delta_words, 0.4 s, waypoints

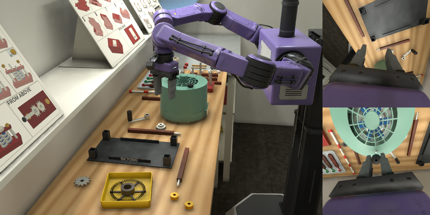R -1 479 1494, 0 100 0, -15 0 -99, 26. L -2 472 1168, 0 100 0, -75 0 66, 55. Base. Camera 704, -1 41 91, 100 3 0

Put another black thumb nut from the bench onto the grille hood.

R right 1 down 21 near 1 close 25 B500500500
